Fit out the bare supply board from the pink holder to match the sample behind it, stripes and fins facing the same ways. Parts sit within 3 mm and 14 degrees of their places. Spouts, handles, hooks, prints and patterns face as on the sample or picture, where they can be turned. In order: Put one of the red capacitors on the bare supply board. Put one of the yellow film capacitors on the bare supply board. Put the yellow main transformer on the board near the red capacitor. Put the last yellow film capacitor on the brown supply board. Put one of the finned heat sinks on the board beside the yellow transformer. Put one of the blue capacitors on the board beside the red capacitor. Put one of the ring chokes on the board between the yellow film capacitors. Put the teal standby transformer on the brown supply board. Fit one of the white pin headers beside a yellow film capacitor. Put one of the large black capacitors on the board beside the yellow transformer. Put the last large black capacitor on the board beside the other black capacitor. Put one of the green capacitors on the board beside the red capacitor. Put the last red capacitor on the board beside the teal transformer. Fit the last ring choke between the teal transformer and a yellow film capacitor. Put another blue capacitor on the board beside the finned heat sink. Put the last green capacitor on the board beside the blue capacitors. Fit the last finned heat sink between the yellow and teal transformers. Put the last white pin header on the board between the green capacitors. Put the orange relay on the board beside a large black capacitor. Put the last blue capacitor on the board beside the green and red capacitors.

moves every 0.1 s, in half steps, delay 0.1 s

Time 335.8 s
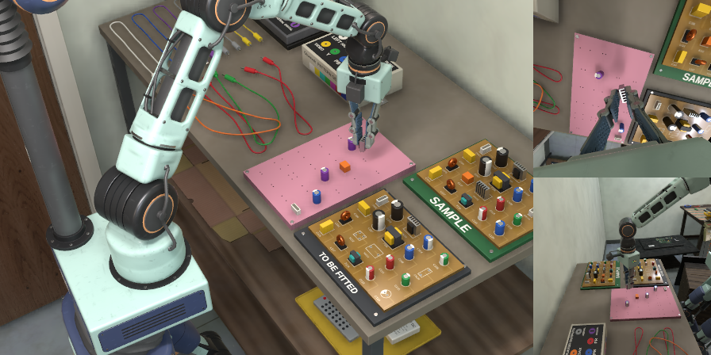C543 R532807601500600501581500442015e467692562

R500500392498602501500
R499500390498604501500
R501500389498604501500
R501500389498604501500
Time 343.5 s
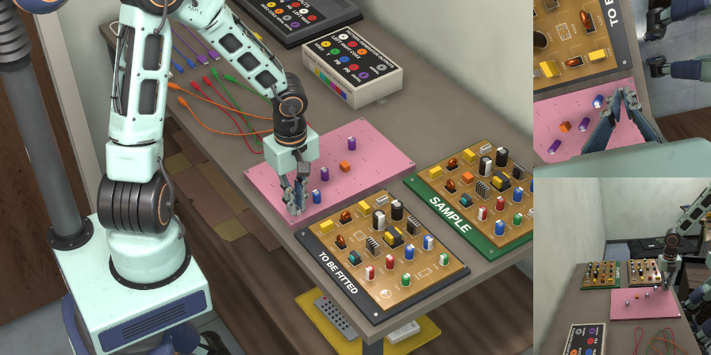C543 R495822572500600500414500449009e443682559

R521452484500484500497
R543452466500468500497
R573466444500448500500
R594482429500430500500
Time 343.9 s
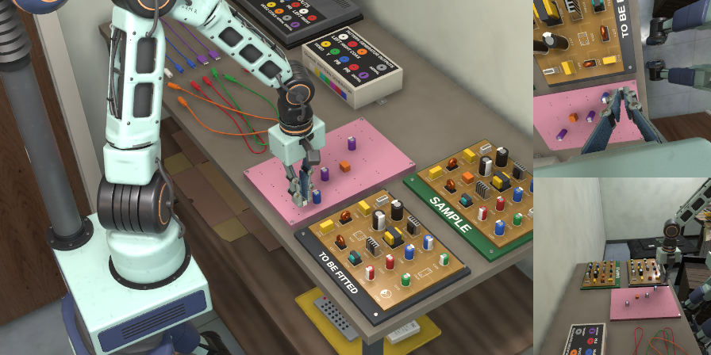C543 R499813569501600500422501438009e442679552

R609494419498420501500
R613500414498416501500
R612502415500418500500
R609500414501418497500e580526477
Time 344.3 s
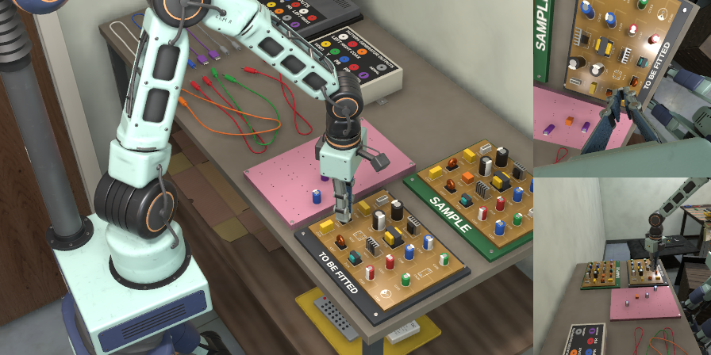C543 R521811552499600500467500406009e458681548

R611500413501416497500e580530472
R603502420501422497500
R593502427499430498500
R567502447499448498500
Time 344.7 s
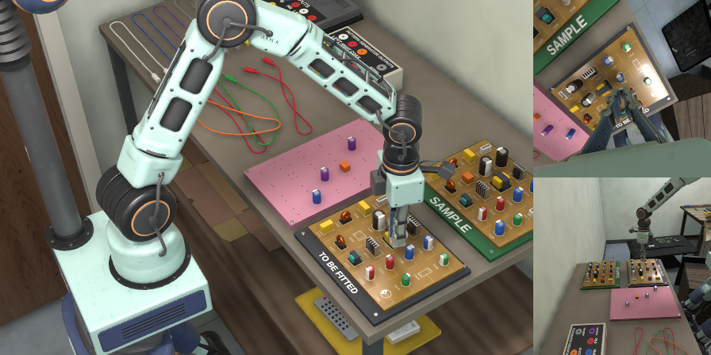C543 R545811534499600500526500404009e476688542

R538508474501468497500
R517518489501486497500
R504528495499496498500
R500530500
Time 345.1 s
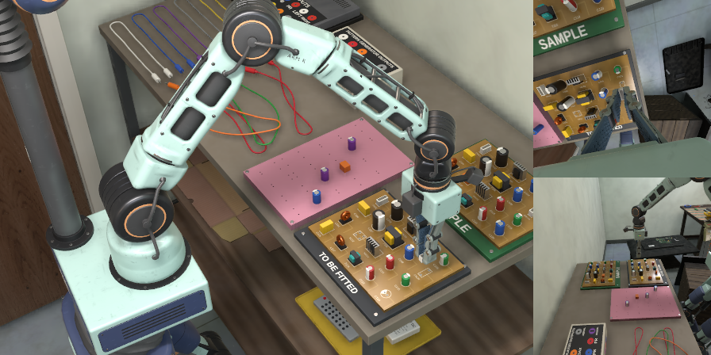C543 R555813526500600500551500414009e484692537

R499526503
R500518500500500500497
R500512500
R500504500500500500497
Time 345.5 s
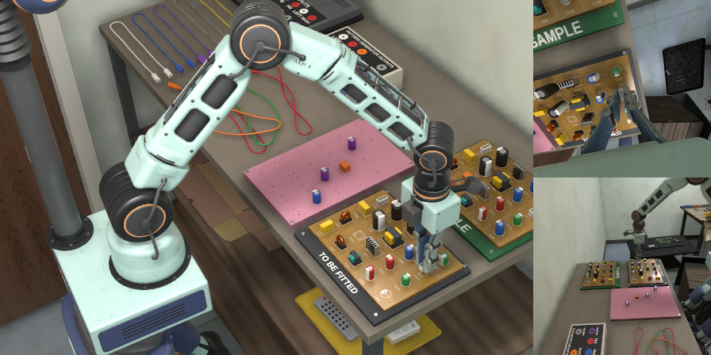C543 R555818526500600500552500414009e486694537

hold
hold
R500500500
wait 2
R500502500
R500506500
R500510500
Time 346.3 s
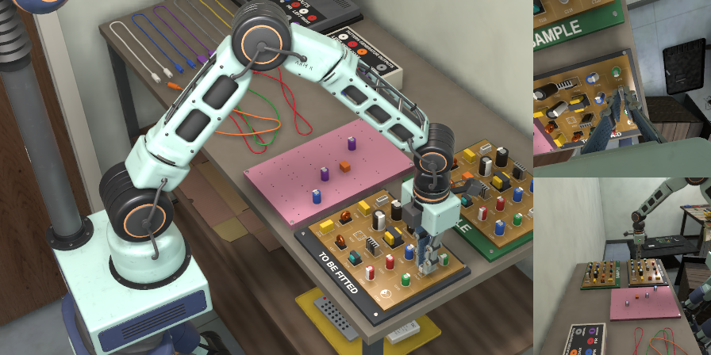C543 R555819526500600500552500414009e487695538

R500512500
R500510500
R500508500
R500506500
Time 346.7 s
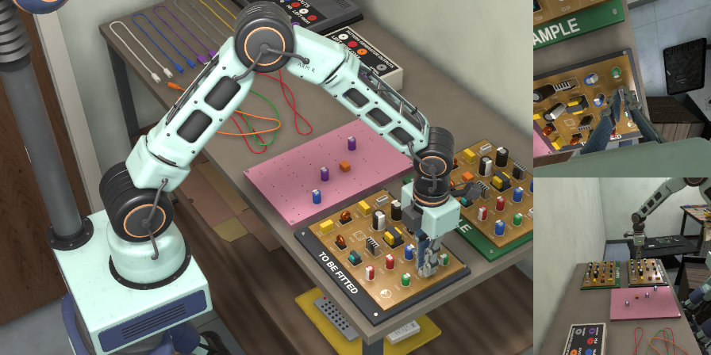C543 R555821526500600500552500414009e488696538

hold
hold
R500500500500500500508
hold
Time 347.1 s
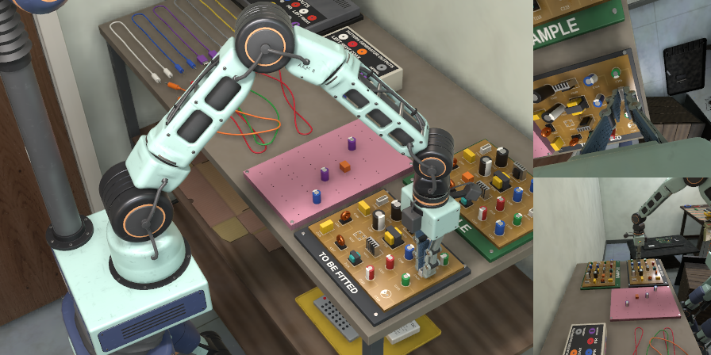C543 R555822526500600500552500414010e488696538

hold
hold
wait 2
R500486500
R499470503500500500512
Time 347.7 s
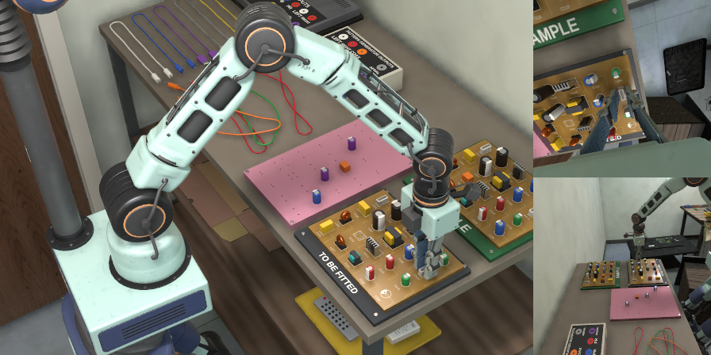C543 R555822526500600500552500414017e488696538

R493454517
R485448537
R469456570
R455474600
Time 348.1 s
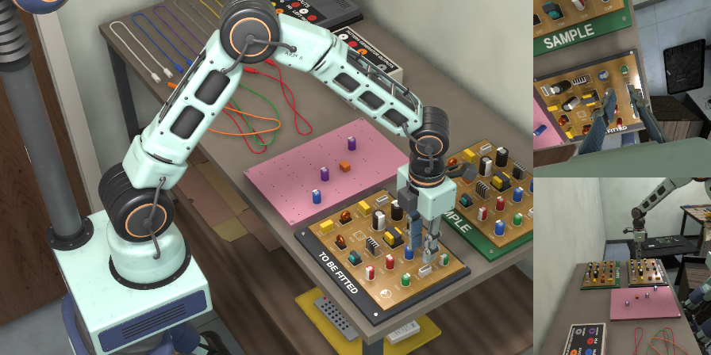C543 R552812532501600500551500414029e482691538

R445488625
R443496633e453492553
R442500636
R441500634
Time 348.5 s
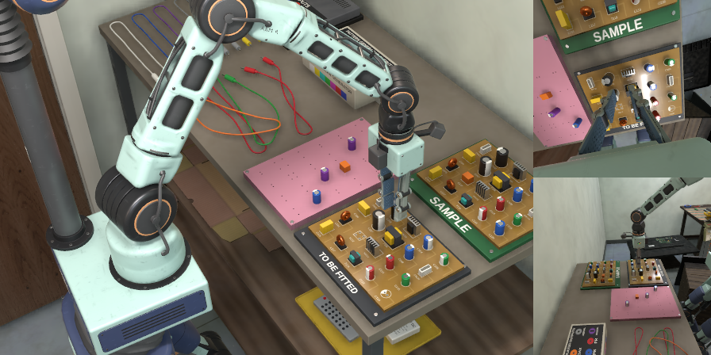C543 R541809558501600500551499414029e472687547

R441500634
R444500630
R445508625
R451514613
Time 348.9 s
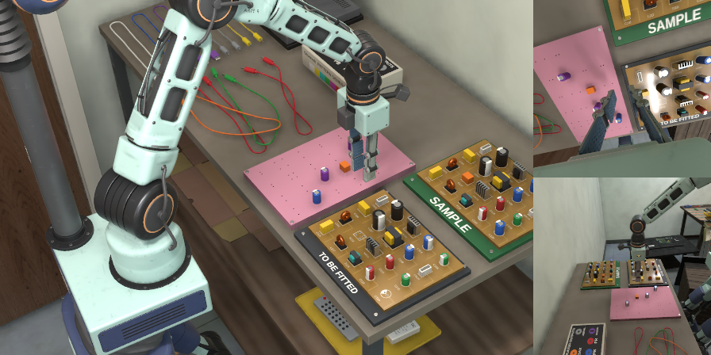C543 R529809587501600500551499414029e464688557

R465524581
R479530547
R492528520
R498524505
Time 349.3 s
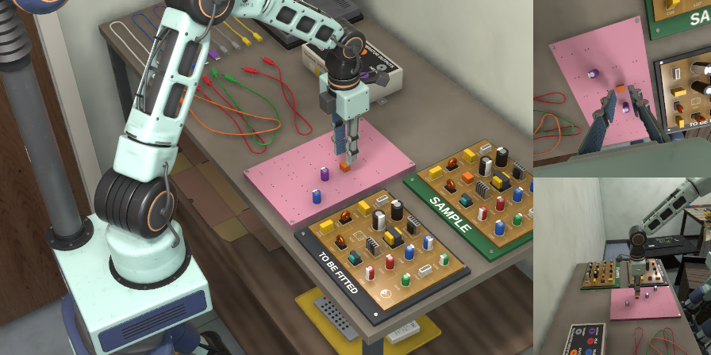C543 R522815602500600499552499414029e461692566

R500516500
hold
R499502498
hold
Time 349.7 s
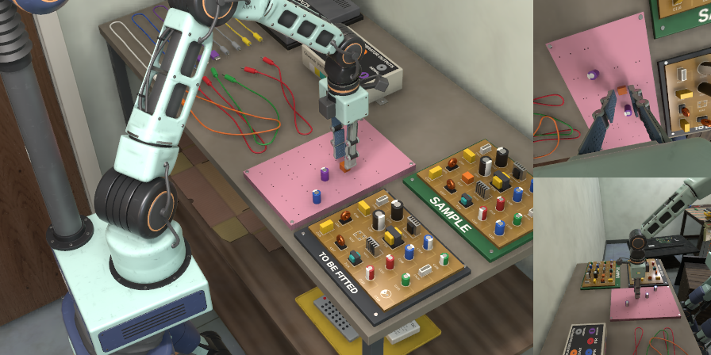C543 R522818603500600500551500414029e462694567

hold
hold
R500512500
R500522500
R502524499
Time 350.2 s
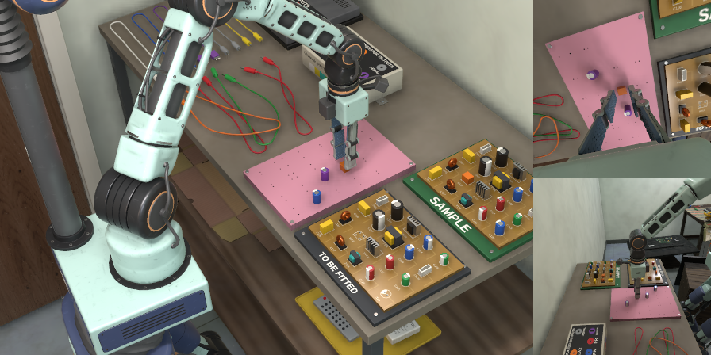C543 R522818603500600500552500414029e463694567

R503514501
R500506500
hold
hold
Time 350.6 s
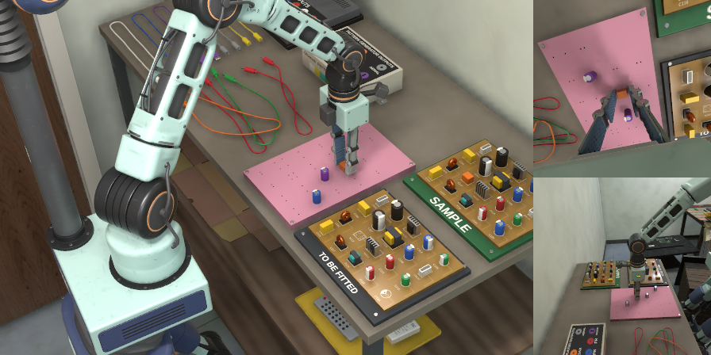C543 R522822603500600500552500414029e464696569

R500500500500500500484
hold
R500502500
hold
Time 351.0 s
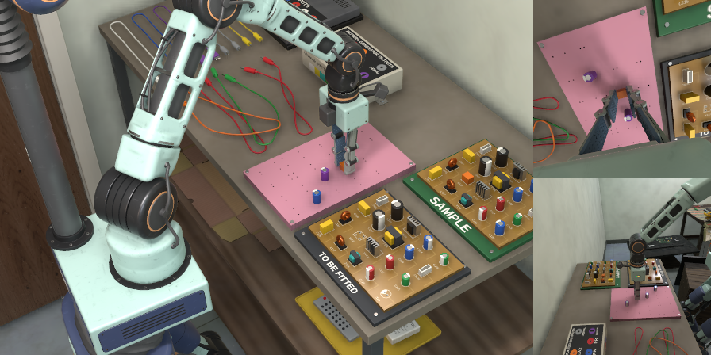C543 R522822603500600500552500414020e464696568

hold
hold
R500502500500500500492
hold
hold
